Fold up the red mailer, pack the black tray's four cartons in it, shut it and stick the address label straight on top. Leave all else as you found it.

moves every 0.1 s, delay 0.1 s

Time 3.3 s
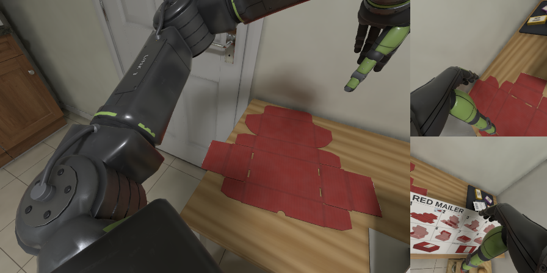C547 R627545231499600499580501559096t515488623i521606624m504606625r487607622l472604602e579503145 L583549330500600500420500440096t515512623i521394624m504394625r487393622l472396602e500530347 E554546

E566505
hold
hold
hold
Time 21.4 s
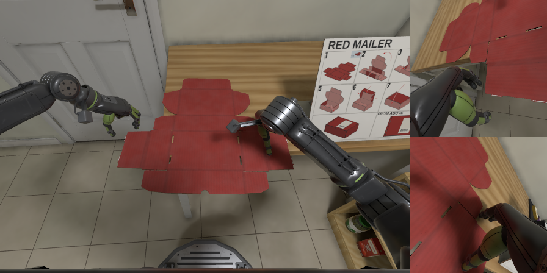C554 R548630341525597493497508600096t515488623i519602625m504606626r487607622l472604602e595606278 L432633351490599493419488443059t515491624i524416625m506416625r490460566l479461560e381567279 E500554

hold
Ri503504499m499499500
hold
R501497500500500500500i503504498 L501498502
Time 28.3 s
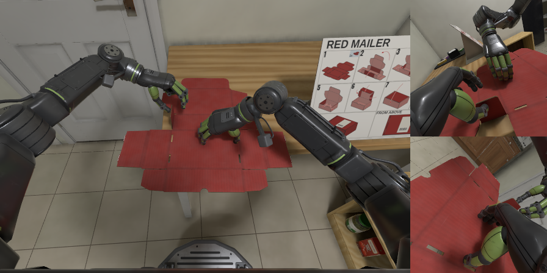C554 R511631338499599514400499500086t515497624i522598625m503598626r488596622l472597606e590601288 L474618362533591477406532492038t516477624i523424625m506424625r490460565l479461558e413575305 E500554

Rt499511502 L498504502497503511500t500493499i500502499m500502499r500500499l501500499
Ri500486502m500503500 L498505501496503511500t500496500i500505500m500505500r500500501l501500500
Rt499508501i500491501m501505499 L499505501497504511500r500500501
Rt500511501i499492501m501501499 L499505502497504511500t500493501i500510501m500510501r500500501l500500501
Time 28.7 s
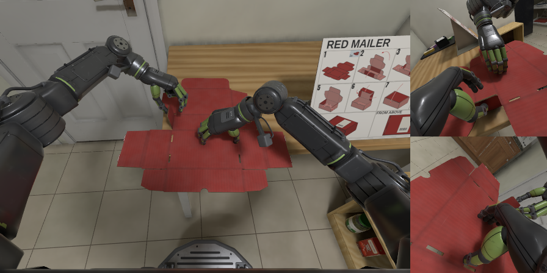C554 R511631338499599513400499501087t515497624i522598625m502599626r488596622l472597606e590601288 L473620362516594471401516495031t515475624i523428625m506428625r490460566l479461559e419571309 E500554

Rt500518501i499490501m501496500 L499505502497503511500t500490500i500511500m500512500
Rt501524501i499486502m501493500 L499504501497503510500t500490500i500512500m500512500
Rt501522501i499487502 L499503500498502506500t500496499i500503499m500503499r500500499
Rt501518501i500488502 Lt501491497i499505498m500504498r500500497l500500498
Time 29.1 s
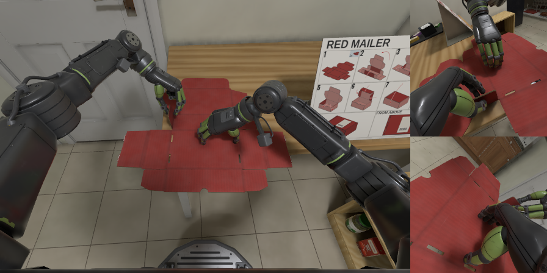C554 R511631338500599513400500500083t514500625i521598625m504598625r488596622l472597606e590601288 L472622362501594466400500500009t515465624i524441626m506441626r490460566l479461560e427568312 E500554

Rt501512501i500490502 Lt501486495i499507497m500506497
Rt501507500i500492501m500501500 Lt500492498i500505499m500504499r500500497l501500497
Rt501503500i500494501 Lt500492498i499505499m500504499r500500497
Rt501501500i500495501 Lr500500497l501499498
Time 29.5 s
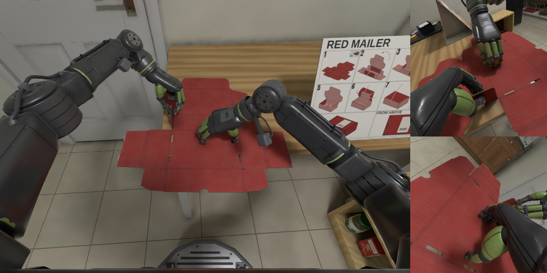C554 R511630338500599513400500500079t514503625i521597625m504596625r488596622l472597606e590601289 L472622362500594466400500500000t516459622i523444624m506444624r490460563l479461557e428568312 E500554

Rt501500500i500496501 L500500501t501492497r500500497l500500498
Rt501499500 Lt501491497i499505498m499504498r500500497l500500498
Rt501498500i500497501 Ll500500498
Lr500499497l500499498
Rt501497500
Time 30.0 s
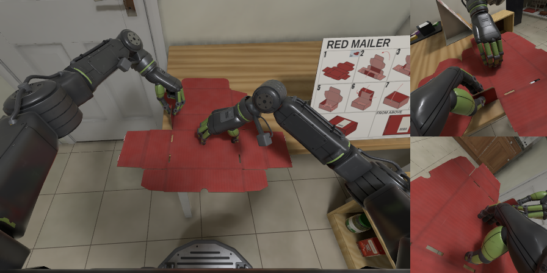C554 R511630338500599513400500500080t514502625i521597625m504597625r488596622l472597606e590601288 L472622362500594466400500500000t516458623i523445624m506444624r490460559l479460554e428568312 E500554

Ri500498500m500501500
L501501501i500506498r499499499l500499499
hold
hold
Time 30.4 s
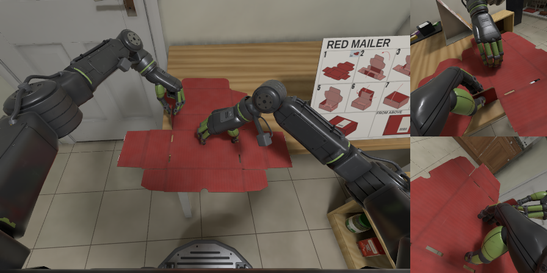C554 R511631338500599513400500500080t514502625i521597625m504598625r488596622l472597606e590601289 L472622362500594466400500500000t516458623i523445624m506445624r490459557l478459552e428568312 E500554

R505516499t501497500 Lr500498499l500499499
R505511499 Lt501485494i498509497m500507497
R505506500 L500501501t501484493m500508497
R505504503 L501501504t501483493i498510497
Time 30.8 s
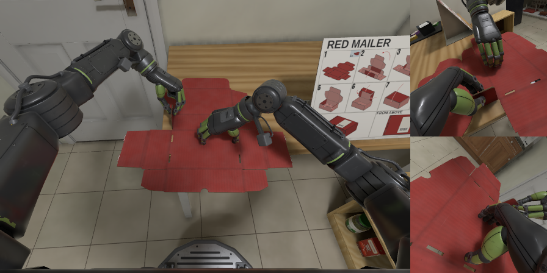C554 R512630338501599513400501500084t514500625i521598624m504599625r488596622l472597606e590601288 L472622362500594466400500500000t516458623i524445625m506445624r490457556l478458551e428568312 E500554

R505504507 L502501508i497510496m500508496
R505504508t500498500i500497501m500496500 L502501509
R504504506i500496502m500495501 L502501507i498510496
R503507503t500499500i500495502 L500500502504500501500
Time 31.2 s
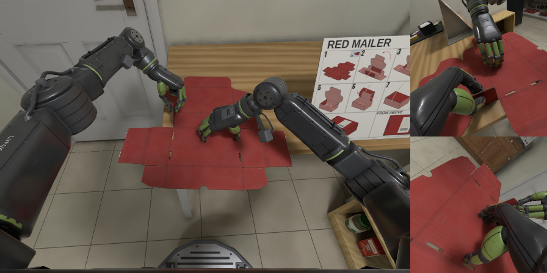C554 R513630341501599512400501500086t515498625i521600624m504599625r488596622l472597606e589600289 L473622365500594466400500500000t516458623i523445625m507445624r490457556l478458551e435567313 E500554

R503509501i499493502m500496501 L499498496508500502500e459499492
R502512500i499493501m500495500 L498496493510499501500
R503513500i499492501 L500496491511499501500
R504514500501501496500 L500496490515500502500
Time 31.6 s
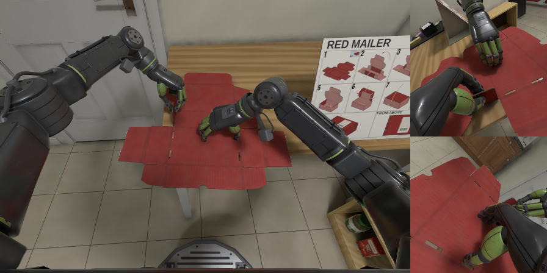C554 R512631341499599513400499500085t515497625i522599625m504595625r488596622l472597606e589600289 L473621365499597477400498499000t516458623i524446625m507445624r490457556l478458551e425566311 E500554

R504513499502501495500i499492501 L500495488517500502500
R503513499502502494500i498491501 L500495486518499502500
R503513499502502495500t500501500i498490501m499500500 L501496486518499502500
R504513500502501495500t501502500i498490501m500502500 L501497485518499501500e470492483
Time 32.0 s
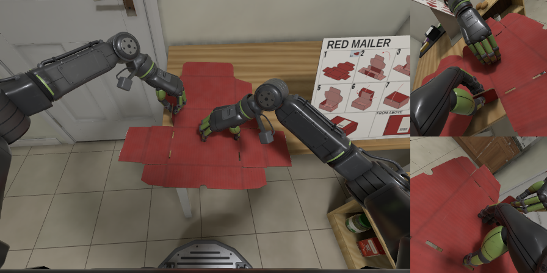C554 R512631341498599515400498500084t514496624i522598625m504593625r488596622l472597606e590600288 L473619361495600503400495498000t515458623i524446625m507445624r490457556l478458551e408565305 E500554

R504513500502501494500 L501498485518499501500
R504513500502502494500i498489502m500502500 L501499485518499502500t503482492
R504513500502502495500t501503500 L501501486518499502500
R504513500503502495500i499488502 L501502486518499502500
